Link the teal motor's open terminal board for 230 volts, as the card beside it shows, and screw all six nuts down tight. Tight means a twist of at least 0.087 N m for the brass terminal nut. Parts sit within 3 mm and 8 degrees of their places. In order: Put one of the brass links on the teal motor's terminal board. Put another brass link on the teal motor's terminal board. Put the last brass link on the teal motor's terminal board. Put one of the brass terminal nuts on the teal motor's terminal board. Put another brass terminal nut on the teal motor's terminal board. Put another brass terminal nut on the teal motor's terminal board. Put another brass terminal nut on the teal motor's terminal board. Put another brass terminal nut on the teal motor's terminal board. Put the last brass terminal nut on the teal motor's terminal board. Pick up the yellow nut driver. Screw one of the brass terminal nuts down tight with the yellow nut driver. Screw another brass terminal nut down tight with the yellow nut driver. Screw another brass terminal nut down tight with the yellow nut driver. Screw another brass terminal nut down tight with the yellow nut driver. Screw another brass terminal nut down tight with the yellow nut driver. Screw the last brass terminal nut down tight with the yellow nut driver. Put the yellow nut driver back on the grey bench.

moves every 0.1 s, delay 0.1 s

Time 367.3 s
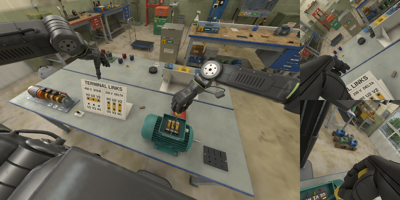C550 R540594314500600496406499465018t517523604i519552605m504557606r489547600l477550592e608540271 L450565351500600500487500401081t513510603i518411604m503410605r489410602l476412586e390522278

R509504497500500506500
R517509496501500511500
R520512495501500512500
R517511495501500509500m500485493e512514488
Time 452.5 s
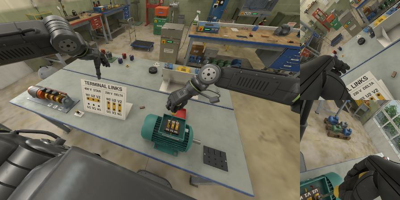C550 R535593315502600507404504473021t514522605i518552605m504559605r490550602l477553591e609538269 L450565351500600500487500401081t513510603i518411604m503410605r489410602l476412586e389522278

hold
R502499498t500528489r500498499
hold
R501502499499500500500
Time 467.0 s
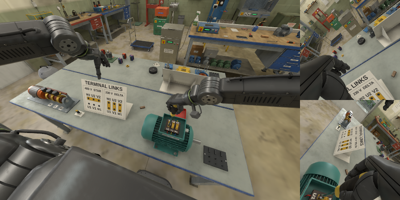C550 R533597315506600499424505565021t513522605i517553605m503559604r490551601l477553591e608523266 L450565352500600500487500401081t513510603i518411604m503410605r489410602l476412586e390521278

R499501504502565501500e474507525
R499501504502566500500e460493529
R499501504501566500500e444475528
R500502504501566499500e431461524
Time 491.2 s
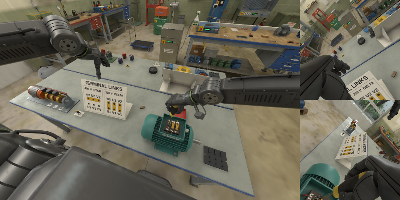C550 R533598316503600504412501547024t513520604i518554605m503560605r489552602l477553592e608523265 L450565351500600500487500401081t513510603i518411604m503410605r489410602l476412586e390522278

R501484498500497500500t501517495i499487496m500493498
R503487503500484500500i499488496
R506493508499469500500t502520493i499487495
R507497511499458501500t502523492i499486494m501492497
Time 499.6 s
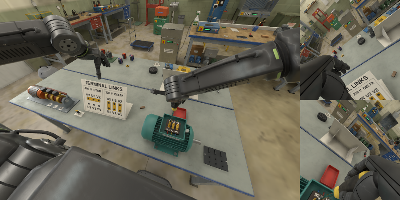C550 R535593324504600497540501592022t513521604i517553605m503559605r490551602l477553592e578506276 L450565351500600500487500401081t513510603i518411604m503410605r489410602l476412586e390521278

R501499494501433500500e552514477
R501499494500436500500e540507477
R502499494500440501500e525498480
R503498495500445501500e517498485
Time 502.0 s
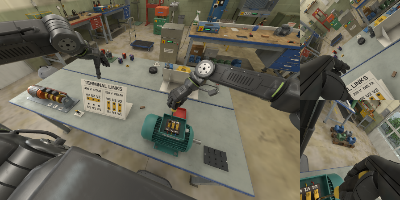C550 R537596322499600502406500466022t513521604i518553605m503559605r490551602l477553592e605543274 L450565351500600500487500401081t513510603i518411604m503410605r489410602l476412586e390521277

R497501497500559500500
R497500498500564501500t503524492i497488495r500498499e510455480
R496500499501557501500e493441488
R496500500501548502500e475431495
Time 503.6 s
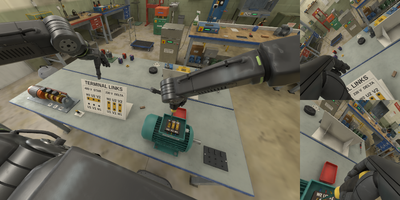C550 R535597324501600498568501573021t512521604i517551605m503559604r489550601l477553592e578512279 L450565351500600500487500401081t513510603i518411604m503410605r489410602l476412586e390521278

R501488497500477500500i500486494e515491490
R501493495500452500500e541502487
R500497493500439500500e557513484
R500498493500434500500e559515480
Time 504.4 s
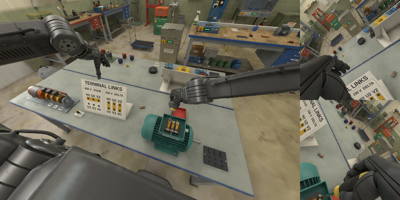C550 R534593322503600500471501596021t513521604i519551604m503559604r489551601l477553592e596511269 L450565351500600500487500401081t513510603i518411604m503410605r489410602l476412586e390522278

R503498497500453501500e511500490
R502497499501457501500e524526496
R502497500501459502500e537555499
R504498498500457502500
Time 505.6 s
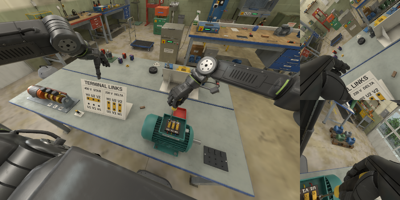C550 R537593321499600502406500466021t513521604i519551604m503559604r489551601l477553592e605541273 L450565351500600500487500401081t513510603i518411604m503410605r489410602l476412586e390521277

hold
hold
R500500498500500499500
R499505498502500498500
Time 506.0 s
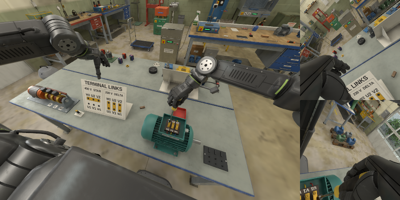C550 R537593322499600502406499465021t513521604i519551604m503559604r489551601l477553592e604541274 L450565351500600500487500401081t513510603i518411604m503410605r489410602l476412586e389521278

R499510497504500496500
R500512497
R500509497502504498500
R500505498501522499500e509492491
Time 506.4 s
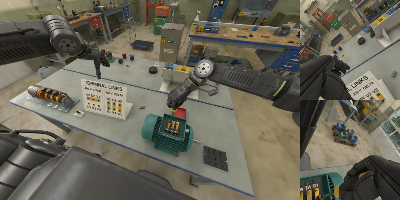C550 R537596321502600505406504465021t513521604i519551604m503559604r489551601l477553592e605541274 L450565351500600500487500401081t513510603i518411604m503410605r489410602l476412586e390521277

R498502498501543500500e515481484
R497501499501558500500
R496500499501563501500e505454483
R496500499501560502500e488441490
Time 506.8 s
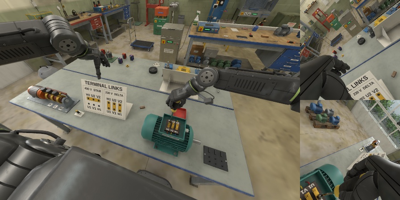C550 R536597322507600504401506514020t513521604i519550604m503559604r489550601l477553592e608536270 L450565351500600500487500401081t513510603i518411604m503410605r489410602l476412586e390522278

R497500500500554502500e475438495
R497501499500551501500e478460500
R498501500500553500500e486488506
R498500503501559500500
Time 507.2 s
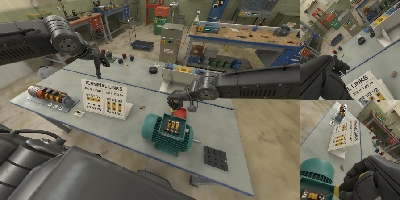C550 R535597322507600499430506571020t513521604i519550604m503559604r489550601l477553592e603517268 L450565352500600500487500401081t513510603i518411604m503410605r489410602l476412586e390521278

R500500505502564501500
R501500506502566501500e469502523
R501500505502566500500e457494525
R501500504501566499500e451491524
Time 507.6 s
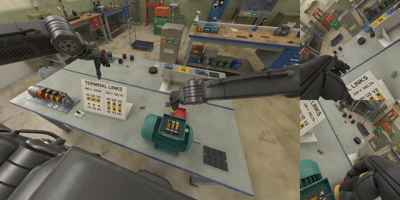C550 R534597323504600495496505600020t513521604i519550604m503558604r489550601l477553592e597518273 L450565352500600500487500401081t513510603i518411604m503410605r489410602l476412586e390521278

R501500502500566498500e439484521
R502499501500562499500e435476513
R503492500501543499500
R502487499501518499500e476482497
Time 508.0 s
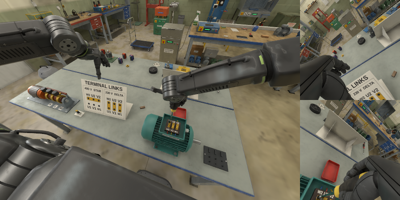C550 R535597324500600493565505576020t513521604i519551604m503559604r489550601l477553592e580513279 L450565351500600500487500401081t513510603i518411604m503410605r489410602l476412586e390521278

R501487497500483499500e508490491
R500492495500457499500e532501489
R499496494500440500500e555516487
R500498493500435500500e560522484
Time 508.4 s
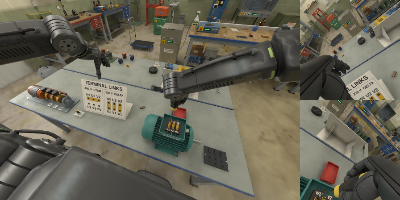C550 R535594324501600494557504582021t513521604i519551604m503559604r489550601l477553592e579508277 L451565351500600500487500401081t513510603i518411604m503410605r489410602l476412586e391521278

R500499494500433500500e556519480
R501499494500434500500e545513478
R501499494500435501500t503525490m501490496e535508479
R502498494500438501500
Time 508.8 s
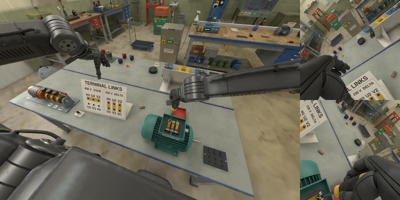C550 R534594322507600496474506596021t514521604i519551604m503559604r489550601l477553592e596514271 L450565351500600500487500401081t513510603i518411604m503410605r489410602l476412586e389521278

R503497495501440502500e526521489
R503497496501443502500e528539495
R504498498501442502500e525554502
R505499498500439502500e515558509
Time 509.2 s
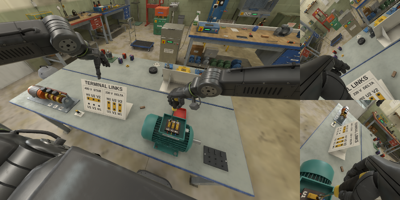C550 R535593321508600501418506557020t514521604i519551604m504559604r489550601l477553592e606519266 L450565351500600500487500401081t513510603i518411604m503410605r489410602l476412586e390522278

R506499498500435502500e501552516
R505498497499433502500e488543522
R503498497499444502500e482529522
R501498498499465502500
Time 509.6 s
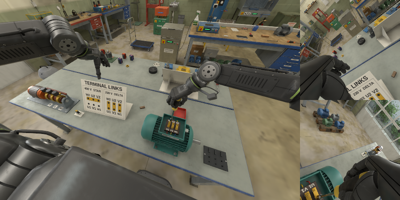C550 R537593321505600505401505486020t514522604i519551604m504559604r489550601l477553592e608537270 L450565351500600500487500401081t513510603i518411604m503410605r489410602l476412586e389522278

R500499498500485501500
hold
hold
Rt501525491i497486494
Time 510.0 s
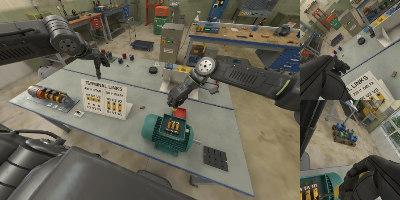C550 R537593321502600506406504465020t514522604i519551604m504559604r489550601l477553592e605541273 L450565351500600500487500401081t513510603i518411604m503410605r489410602l476412586e390522277

hold
R500500499
R500506498i500487495
R501511498
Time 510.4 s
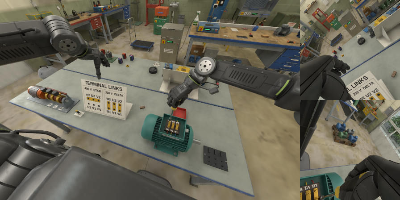C550 R537593321502600506406504465020t514522604i516552604m504558604r489550601l477553592e605541274 L450565351500600500487500401081t513510603i518411604m503410605r489410602l476412586e390522278

R501513497
R501510497501504500500
R499505498501522500500e509496492
R498502499501543500500e515481484
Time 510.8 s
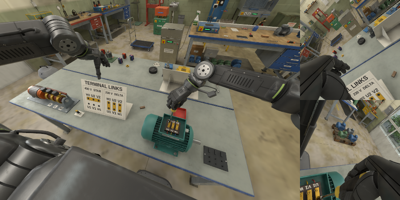C550 R537597321502600506405504468020t514522604i517551604m505558604r489550601l477553592e605543274 L450565351500600500487500401081t513510603i518411604m503410605r489410602l476412586e390522278

R497501499500558500500
R497501499500564501500
R496501500500562501500t500525491m500492497r501499500e492445490
R497500500501558502500e483448496
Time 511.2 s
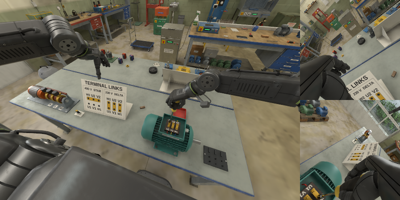C550 R536597322507600503406506532020t514522604i517551604m505558604r489550601l477553592e609534269 L450565351500600500487500401081t513510603i518411604m503410605r489410602l476412586e390521278

R497501500500557501500e487475502
R497501501501560501500e489499509
R498500503501564500500
R500500505502567500500e474503523
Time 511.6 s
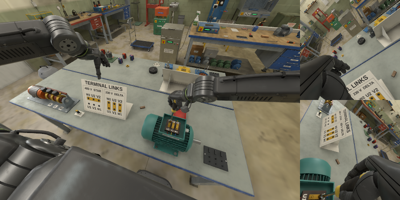C550 R535597322508600497448506585020t513522604i517551604m505558603r489550601l477553592e605522268 L450565352500600500487500401081t513510603i518411604m503410605r489410602l476412586e390521278

R500500505502567500500e459493527
R500500505502567500500e447480526
R501500504501567499500e435469521
R502500503501567499500e427466516
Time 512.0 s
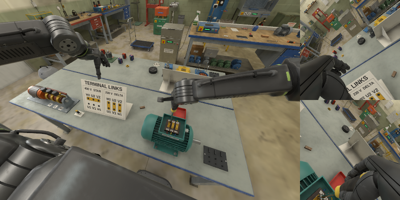C550 R534597324503600494523505597020t513522604i517551604m505558604r489550601l477553592e594521276 L450565351500600500487500401081t513510603i518411604m503410605r489410602l476412586e390521278

R503496501501556498500e434466507
R503489500501535499500e455472499
R502487499501504499500e487480492
R501489497501472500500e518492489
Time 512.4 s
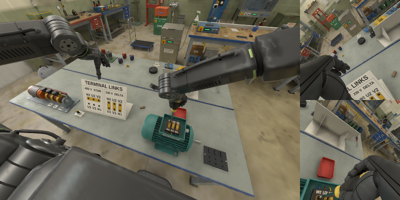C550 R535596324500600493571505570020t513522604i517551604m505558604r489550602l477553592e574510279 L450565351500600500487500401081t513510603i518411604m503410605r489410602l476412586e391521278

R500494494500448500500e546509489
R499496493500437500500e563524488
R500498493500434500500e563525484
R500499494501433500500e554519479
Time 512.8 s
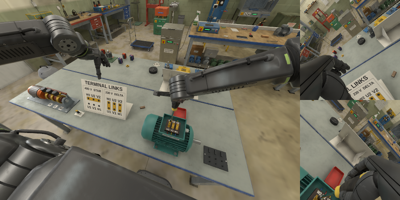C550 R534594324504600494524505597020t513522604i517551604m505558604r489550602l477553592e584510275 L450565351500600500487500401081t513510603i518411604m503410605r489410602l476412586e390521278

R501499494501434500500e542511477
R501498494500436501500e532506479
R502497494500439501500e526510484
R502496496501442502500e530532491
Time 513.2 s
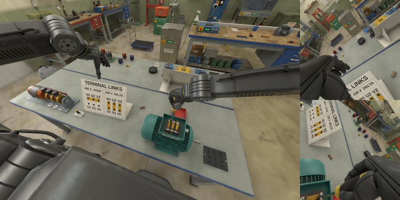C550 R534594322508600497458506590020t513522604i517551604m505558604r489550602l477553592e600515268 L450565351500600500487500401081t513510603i518411604m503410605r489410602l476412586e390522278

R504497497501443502500e531552497
R506498498500441502500e523560504
R507499498500437501500e509557511
R505499497499434502500e495548518
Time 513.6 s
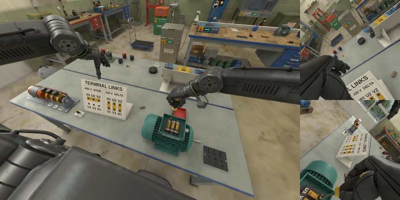C550 R536593321508600503407506535020t513522604i517551604m505558604r489551602l477553592e609528266 L450565351500600500487500401081t513510603i518411604m503410605r489410602l476412586e390521278

R504498497499435502500e483533523
R502498497499452502500e482516519
hold
R500499498
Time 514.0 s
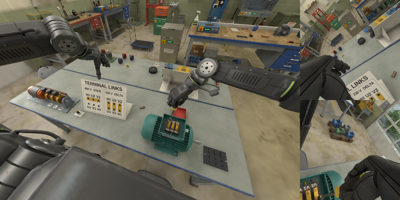C550 R537593321503600506405504469020t513522604i517551604m505558604r489551602l477553592e606540272 L450565351500600500487500401081t513510603i518411604m503410605r489410602l476412586e390522277

R501499498500498500500
hold
hold
R500506499499500499500
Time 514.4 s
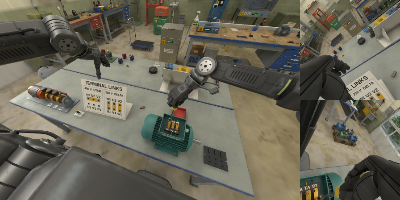C550 R537593321502600506406504465020t513522604i517551604m505558604r489551602l477553592e605540273 L450565351500600500487500401081t513510603i518411604m503410605r489410602l476412586e390521278

R500512499
R500514498499500499500
R500510498500504499500
R499505498500523499500
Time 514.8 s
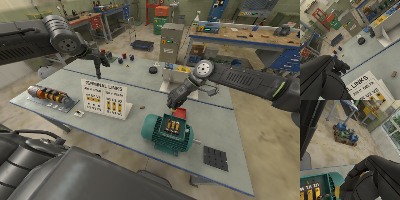C550 R537596321503600505406505465020t513522604i517551604m505558604r489551602l477553592e604542274 L450565351500600500487500401081t513510603i518411604m503410605r489410602l476412586e390521277

R498501498500544500500e515481484
R497500498500560500500
R496500499501566501500
R496500500501563501500m499492498r501498499e491443489
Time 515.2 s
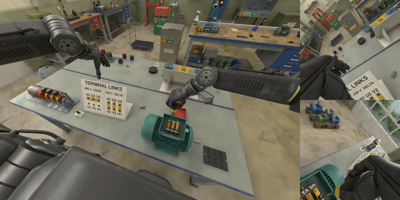C550 R536597321507600502401507515020t513522604i517551604m505558604r489550601l477553592e608536270 L450565351500600500487500401081t513510603i518411604m503410605r489410602l476412586e390521278

R496500500501557502500e480444495
R497501500500554501500e483468501
R498501501500558501500e487493508
R499500503501564501500
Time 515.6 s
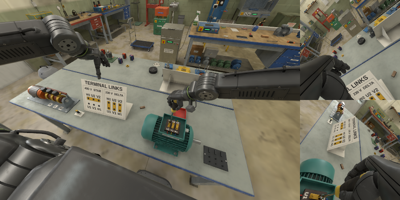C550 R535597322507600498427506569020t513522604i517551604m504558604r490550601l477553592e604519268 L450565352500600500487500401081t513510603i518411604m503410605r489410602l476412586e390521278

R500500505502568501500
R500500505502569500500e462497526
R501500505501569499500e453492527
R501500504501569499500e441482524
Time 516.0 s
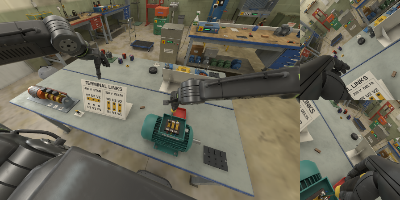C550 R534597323502600494506506600020t513522604i517551604m504558604r490550601l477553592e597521274 L450565352500600500487500401081t513510603i518411604m503410605r489410602l476412586e389521278

R502500503501569499500e430471517
R503497501501561498500e432467508
R503491500501540498500
R502487499501511499500e482483495
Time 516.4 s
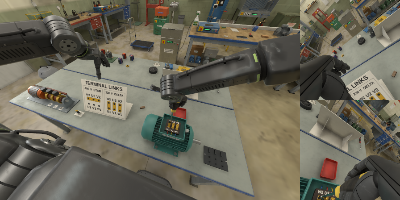C550 R535597324498600494573506568020t513522604i517551604m504559604r490551601l477553592e577512280 L450565351500600500487500401081t513510603i518411604m503410605r489410602l476412586e390521278

R501488497500477500500e513490490
R500493495500451500500e538501488
R499496493500437500500e554512486
R499498493500432500500e556514483
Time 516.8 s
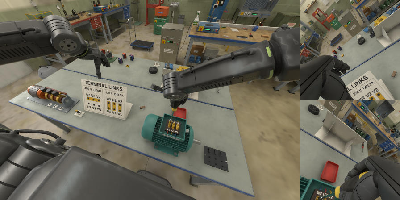C550 R535594324500600494552505585020t513522604i517551604m504559604r490551601l477553592e578508277 L451565351500600500487500401081t513510603i518411604m503410605r489410602l476412586e390521278

R500498494500432500500e551512479
R500499494500432500500e543509478
R501498493500435501500e534505479
R502498494500438501500e527507484
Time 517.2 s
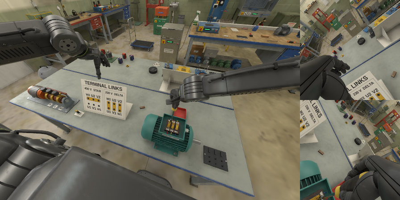C550 R534594322506600495475506597020t513522604i517551604m504559604r490551601l477553592e594512270 L450565351500600500487500401081t513510603i518411604m503410605r489410602l476412586e390521278

R503497495501441502500e530525490
R503498497501444502500e533546497
R504498498501442502500
R506499497500438501500
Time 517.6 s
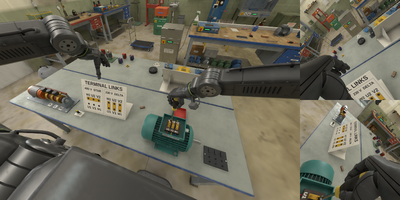C550 R535593321508600500419506559020t513522604i517552604m504559604r490551601l477553592e605518266 L450565351500600500487500401081t513510603i518411604m503410605r489410602l476412586e390522278

R506499497499434501500
R505498497499432501500e487541522
R503498497499443502500t499524491m500491497e481526522
R501498498499464502500
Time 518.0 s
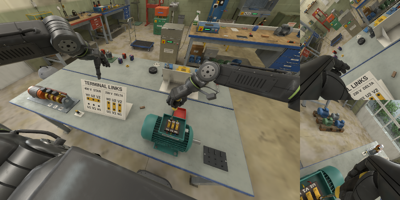C550 R537593321506600505401507486020t513522604i517552604m504559604r490551601l477553592e607537270 L450565351500600500487500401081t513510603i518411604m503410605r489410602l476412586e389521278

hold
hold
hold
hold
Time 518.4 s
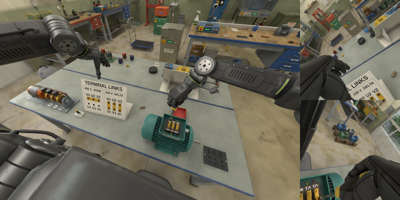C550 R537593321504600505406505465020t513522604i517551604m504559604r490551601l477553592e605540274 L450565351500600500487500401081t513510603i518411604m503410605r489410602l476412586e390521277

hold
R500506498499500500500
R500512498498500501500
R500514498498500501500
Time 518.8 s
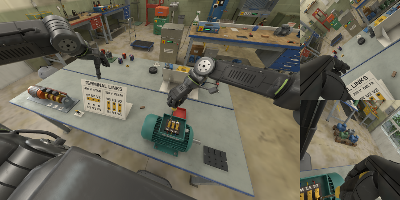C550 R537593321504600504406505465020t513522604i517551604m504559604r490551601l477553592e604540274 L450565351500600500487500401081t513510603i518411604m503410605r489410602l476412586e390521278

R501510499499504501500
R500505498500523500500
R498502498500544499500e517483483
R497501498500560500500
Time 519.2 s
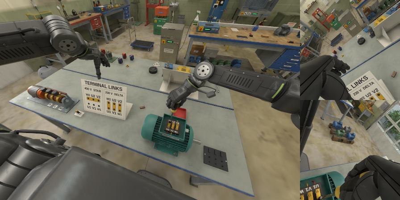C550 R537597321503600502404504472020t513522604i517551604m504559604r490551601l477553592e605543274 L450565351500600500487500401081t513510603i518411604m503410605r489410602l476412586e390521277

R496500499500565501500e508454482
R496500499501562501500e492440488
R497500500501556501500e480439495
R497501499500552501500e484464499
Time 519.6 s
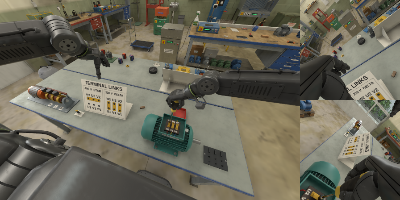C550 R535597322505600499409505542020t513522604i517551604m504559604r490551601l477553592e608529268 L450565351500600500487500401081t513510603i518411604m503410605r489410602l476412586e389522278

R498501500500555501500e490492505
R498500502501561501500
R500500505502566500500
R500500505502568500500e466500526
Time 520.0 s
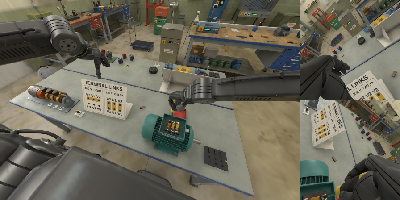C550 R535597322503600495462505592020t513522604i517551604m504558604r490551601l477553592e604521269 L450565352500600500487500401081t513510603i518411604m503410605r489410602l476412586e390521278

R500500505502569500500e454493528
R500500504501569499500e441479525
R502500503501569499500e430470519
R503498502501563498500e429468512
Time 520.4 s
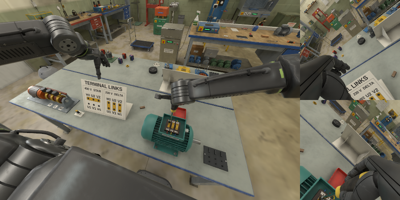C550 R534598324499600495531505595020t513522604i517551604m504558604r490551601l477553592e590519277 L450565351500600500487500401081t513510603i518411604m503410605r489410602l476412586e390521278

R503492500501544499500e449474503
R503487499501518499500e473478495
R502487498500483500500e502483489
R500492496500456500500e532497488
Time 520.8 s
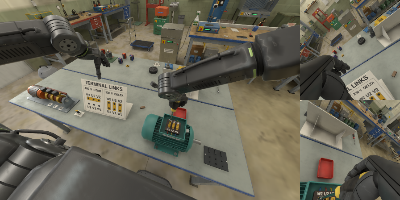C550 R535596325498600497577504563020t513522604i517551604m504559604r490551601l477553592e573509279 L450565351500600500487500401081t513510603i518411604m503410605r489410602l476412586e391521278

R499496494500439500500t500524491i500488496e557515487
R499497493501433500500
R500498493501431500500
R500498493501432500500e546511477
